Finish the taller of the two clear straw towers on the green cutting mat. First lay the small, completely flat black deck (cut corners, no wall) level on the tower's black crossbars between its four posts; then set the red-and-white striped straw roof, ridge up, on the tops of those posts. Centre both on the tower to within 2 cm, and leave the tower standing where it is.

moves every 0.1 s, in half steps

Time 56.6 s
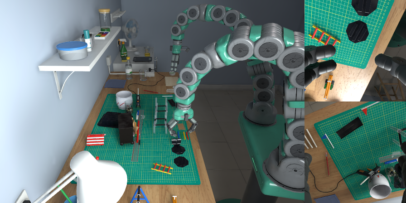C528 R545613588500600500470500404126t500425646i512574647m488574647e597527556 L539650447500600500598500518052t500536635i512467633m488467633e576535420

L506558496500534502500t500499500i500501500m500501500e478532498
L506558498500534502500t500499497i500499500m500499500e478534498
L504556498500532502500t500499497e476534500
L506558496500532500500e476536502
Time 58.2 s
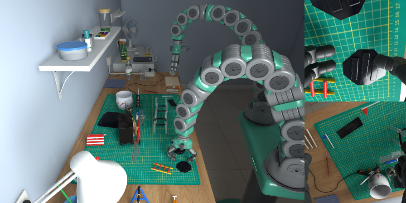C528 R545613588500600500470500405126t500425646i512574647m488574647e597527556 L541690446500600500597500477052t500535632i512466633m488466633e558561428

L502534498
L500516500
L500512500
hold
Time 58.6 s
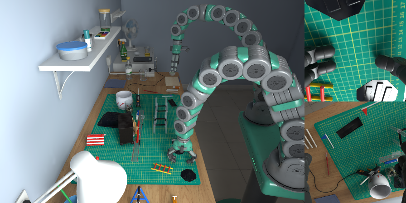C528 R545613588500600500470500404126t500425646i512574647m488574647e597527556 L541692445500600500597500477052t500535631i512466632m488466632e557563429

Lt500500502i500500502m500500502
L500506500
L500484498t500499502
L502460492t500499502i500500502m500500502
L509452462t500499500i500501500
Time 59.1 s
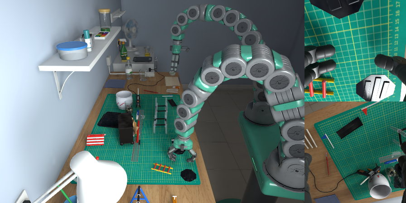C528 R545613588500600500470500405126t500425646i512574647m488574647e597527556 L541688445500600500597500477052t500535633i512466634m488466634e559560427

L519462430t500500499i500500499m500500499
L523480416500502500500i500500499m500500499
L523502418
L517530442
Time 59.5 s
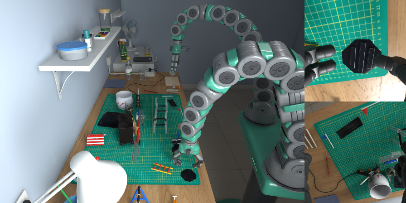C528 R545613588500600500470500404126t500425646i512574647m488574647e597527556 L545683430499600501597501476052t500535632i512466633m488466633e564555412

L506546470
L502544488
L502534496
L500518500
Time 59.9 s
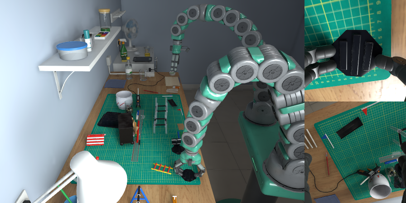C528 R545613588500600500470500405126t500425646i512574647m488574647e597527556 L547692424500600500597500476050t500534631i512467632m488467632e560561412

hold
Lt500501502
Lt500502502i500498502m500498502
Lt500498500i500502500m500502500
Lt500495499i500505499m500505499
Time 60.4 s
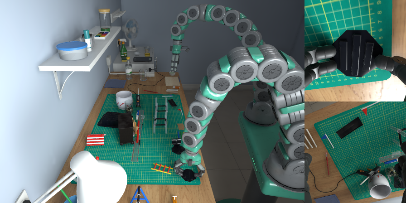C528 R545613588500600500470500404126t500425646i512574647m488574647e597527556 L547692424500600500597501476050t500534630i512467631m488467631e560561413

hold
Li500505500m500505500
Lt500494501i500505501m500504501
Lt500499501i500504501m500504501
Li500500501m500500501
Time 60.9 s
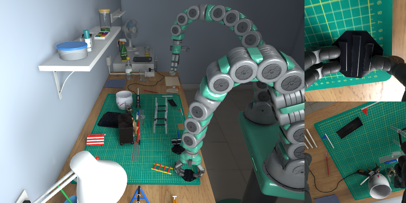C528 R545613588500600500470500404126t500425646i512574647m488574647e597527556 L547692424500600500597500476039t500530629i512473630m488473630e560561413

Lt500497500i500501500m500501500
Lt500496499i500502500m500502500
hold
Li500502500m500502500
L500498500
L500490500
L500484500i500503500m500503500
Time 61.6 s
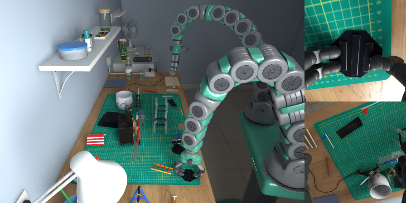C528 R545613588500600500470500404126t500425646i512574647m488574647e597527556 L547691424500600500597500476039t500528629i512473630m488473630e560561412

L500478502i500503499
L500470502t500497499m500503499
L500464502t500496499
L498452508e524468478
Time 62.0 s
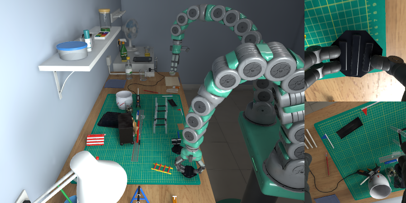C528 R545613588500600500470500404126t500425646i512574647m488574647e597527556 L547685424500600500597500476038t500528630i512473631m488473631e564556410

L494438518
L489428538
L485424558
L485428570500496498500
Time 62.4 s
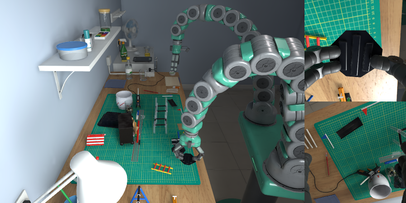C528 R545613588500600500470500404126t500425646i512574647m488574647e597527556 L545670432500600500597501476038t500528630i512473631m488473631e571546410

L483432578500494498500
L479436584500494500500
L481442586500494500500
L480448590500492500500
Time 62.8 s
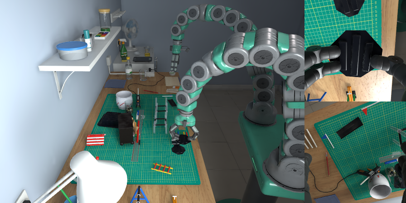C528 R545613588500600500470500404126t500425646i512574647m488574647e597527556 L541657447500600500598500480038t500528630i512473631m488473631e573539420

L480456592500492500500
L478462594500492500500
L476470598500494500500
L480480600500494500500
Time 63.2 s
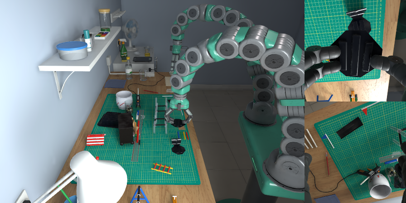C528 R545613588500600500470500405126t500425646i512574647m488574647e597527556 L537647468500600500599500486038t500528630i512473631m488473631e572538437

L476484602502492502500
L476494602502492500500
L478500600502494500500
L476500602502494502500
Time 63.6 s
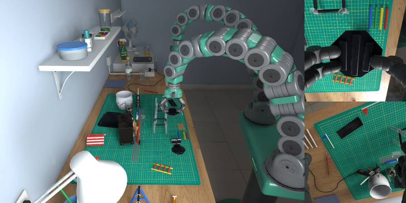C528 R545613588500600500470500405126t500425646i512574647m488574647e597527556 L531644494501600500600499492038t500528630i512473631m488473631e569542456

L476506600500492502500
L476504602500492502500
L476504602502494500500
L476504600502494502500
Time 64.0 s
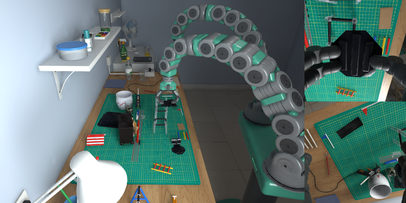C528 R545613588500600500470500405126t500425646i512574647m488574647e597527556 L526645517501600500600499497038t500528630i512473631m488473631e566551475

L476504596500492502500
L477504588
L479504572502496502500
L485502556e497550548
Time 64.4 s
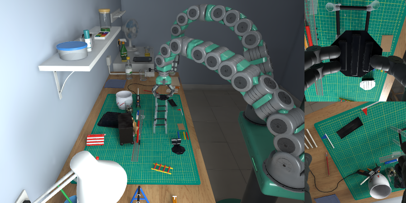C528 R545613588500600500470500405126t500425646i512574647m488574647e597527556 L522645534501600499600499501038t500528630i512473631m488473631e564563492

L489504542
L494502520
L498502506
hold
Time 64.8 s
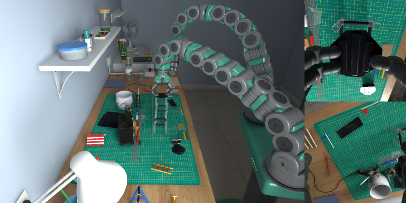C528 R545613588500600500470500404126t500425646i512574647m488574647e597527556 L520646542500600500600500502038t500528630i512473631m488473631e564569497

hold
L498518500
L498536500
L500552498
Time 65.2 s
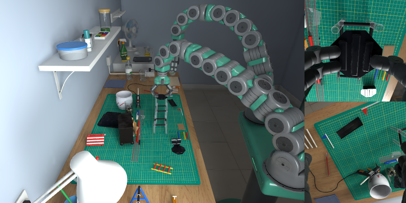C528 R545613588500600500470500404126t500425646i512574647m488574647e597527556 L520648542500600500600500502038t500528630i512473631m488473631e563571497

L502560498
L500556500
L500550500
L502544498
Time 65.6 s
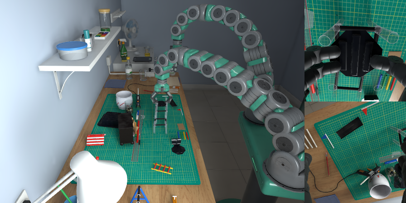C528 R545613588500600500470500404126t500425646i512574647m488574647e597527556 L520662542500600500600500502038t500528630i512473631m488473631e562575498

L500536500
L498524502
L500516500
L500508500
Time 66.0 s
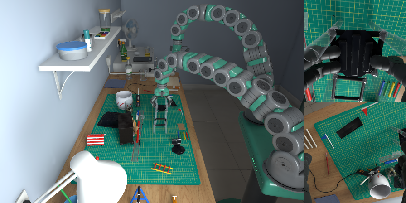C528 R545613588500600500470500405126t500425646i512574647m488574647e597527556 L520668542500600500600500502038t500528630i512473631m488473631e562578498

hold
hold
Lt500497499i500502499
L500496500t500499500i500501500m500501500
L500488500t500501500i500499500m500499500
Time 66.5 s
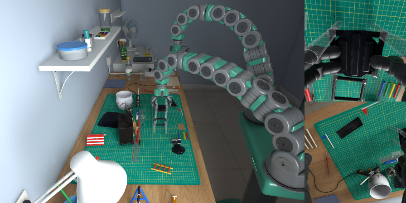C528 R545613588500600500470500404126t500425646i512574647m488574647e597527556 L520668542500600500600500502038t500528630i512473631m488473631e562578498

L500478500t500502500i500498500m500498500
L500464500t500503500i500497500m500497500
L500450500t500506502i500493503m500493503
L500434500t500509508i500488511m500488511
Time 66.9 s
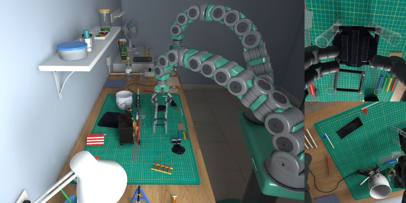C528 R545613588500600500470500404126t500425646i512574647m488574647e597527556 L520660542500600500600500502045t500532630i512470631m488470631e562574497

L498422500t500515515i500489514m500489514
L492416492t500515512i500485511m500485511
L478414486500498500500t500516507i500484506m500484506
L456430471502490502500t500516502i500483502m500482502
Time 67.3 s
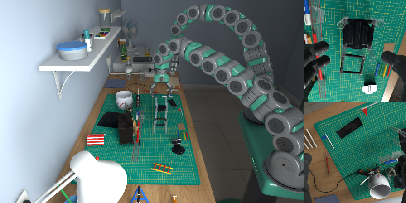C528 R545613588500600500470500404126t500425646i512574647m488574647e597527556 L518642540499600501600501502081t500550645i512452646m488452646e563568495

L435450459504480506500t500514500i500485501m500485501e476498474
L431472455508474510500m500491500e477494468
L435486457508470512500t500504500e485484462
L435496457508468512500t500502500i500499500e485484460
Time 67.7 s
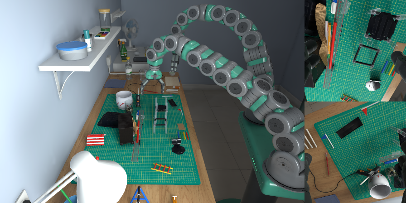C528 R545613588500600500470500404126t500425646i512574647m488574647e597527556 L503634531493600505598506521109t500563645i512437647m488437647e558565488

L437502459510468512500e485488460
L437508457510468512500
L439510459510470512500
L435508459510468514500
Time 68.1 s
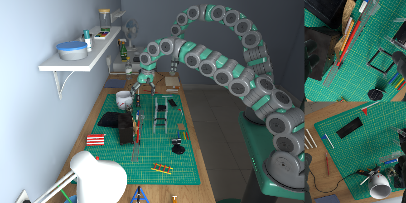C528 R545613588500600500470500404126t500425646i512574647m488574647e597527556 L489635522482598510589511544110t500564645i512437647m488437647e554564480

L439506461508468514500
L439506459510468514500
L439508459510470512500
L437508461510470514500
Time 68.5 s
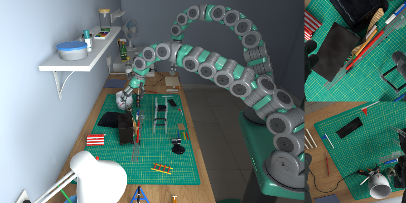C528 R545613588500600500470500404126t500425646i512574647m488574647e597527556 L474636513471595511574515565110t500564645i512437647m488437647e550566474

L437510459508468514500
L439510461508468512500e488532494
L437514461510468512500e486540496
L437520461510468514500e486544498
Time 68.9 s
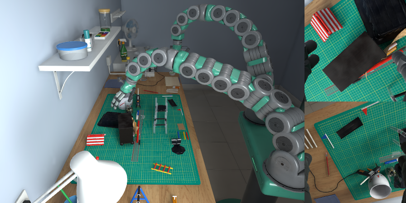C528 R545613588500600500470500404126t500425646i512574647m488574647e597527556 L460639504460591510555515582110t500564645i512437647m488437647e546573472

L437524463508468514500
L441530467508468514500
L443536469510468514500
L444542471510468514500
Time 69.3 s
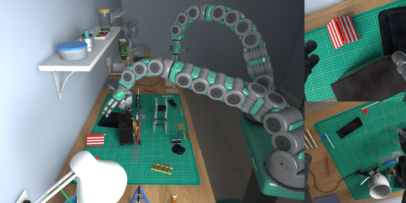C528 R545613588500600500470500405126t500425646i512574647m488574647e597527556 L448644497451587506534513593110t500564645i512437647m488437647e542586473

L446548475508468514500
L448554479508470514500
L448566481508474512500
L452564481506482508500
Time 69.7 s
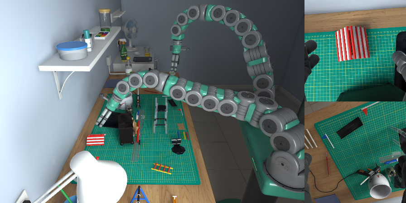C528 R545613588500600500470500405126t500425646i512574647m488574647e597527556 L436655491443582499510508599110t500564645i512437647m488437647e536605475

L462562485502492504500
L472552490
L480536494
L490518498
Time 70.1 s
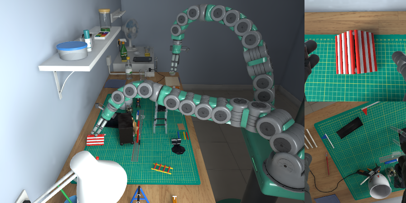C528 R545613588500600500470500405126t500425646i512574647m488574647e597527556 L428669488441581497504507600110t500564645i512437647m488437647e530615473

hold
hold
hold
L492520498
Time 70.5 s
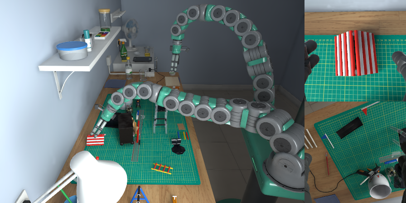C528 R545613588500600500470500404126t500425646i512574647m488574647e597527556 L428669488441581497504507600110t500564645i512437647m488437647e529616472

L486542498
L484554498e484530492
L486556500e484512492
L488548498e488510492
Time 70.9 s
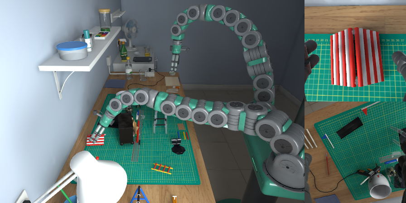C528 R545613588500600500470500405126t500425646i512574647m488574647e597527556 L424680488441581497504507600110t500564645i512437647m488437647e526622471

L496544498
L498536500
L498524502
L500512500
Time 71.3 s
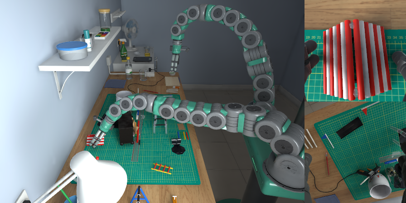C528 R545613588500600500470500404126t500425646i512574647m488574647e597527556 L423687488441581497504507600111t500565645i512437647m488437647e525626470

hold
hold
L502506502498500500500t500495501i500502500m500503500
Lt500490501i500508500m500508500
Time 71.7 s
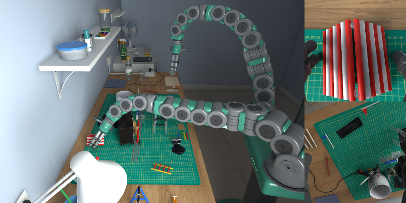C528 R545613588500600500470500404126t500425646i512574647m488574647e597527556 L423688488441580498504505600110t500564645i512437647m488437647e525625470

Li500503500m500503500
Lt500495501i500502501m500503501
L500506496t500493501i500502501m500504501
hold
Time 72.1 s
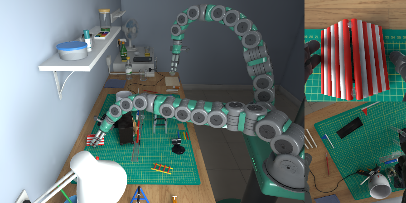C528 R545613588500600500470500405126t500425646i512574647m488574647e597527556 L424687488441580498504505600103t500561646i512442647m488441647e525625470

L500504496
L500496496t500494501i500502500m500504501
L500484496m500504501
L500466498t500496500i500502500m500503500
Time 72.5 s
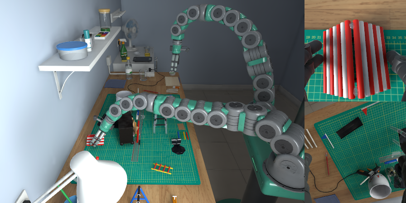C528 R545613588500600500470500404126t500425646i512574647m488574647e597527556 L424686488441581498504506600094t500555646i512444648m488444647e525624470

L504450502
L508436504t500503499i500499499m500499499
L514424506t500500499i500502499m500503499
L520420508500508500500e524452508
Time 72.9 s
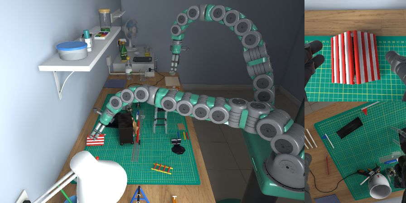C528 R545613588500600500470500405126t500425646i512574647m488574647e597527556 L425675488441581497504506600092t500554646i512445647m488445647e527614471

L516452508500510498500i500504500e518480504
L506488502t500497500i500502500m500502500
R500500500 Lt500501500i500501500m500501500
L500502500t500501500m500501500
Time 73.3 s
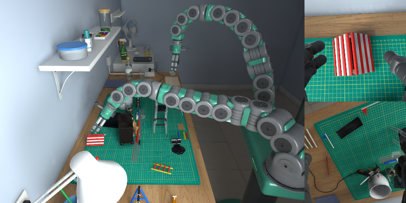C528 R545613588500600500470500404126t500425646i512574647m488574647e597527556 L428666489441581500509506599087t500552645i512448647m488449646e529611471

R500500500 L496514496500498500500t500503500i500498500m500499500
L490532494500496500500t500506500i500494500m500494500
L484552494500496500500t500510500i500490500m500489500
L482564494500494502500m500490500e484548494
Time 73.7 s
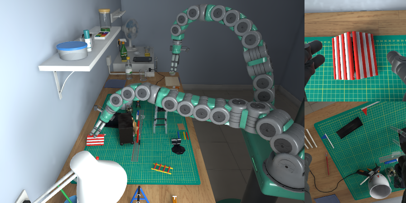C528 R545613588500600500470500404126t500425646i512574647m488574647e597527556 L426673488442581499506506600098t500558645i512443647m488444647e527618471

L486562494e488524494
L494556498e492514496
L500546498e496518496
L498530500i500499500
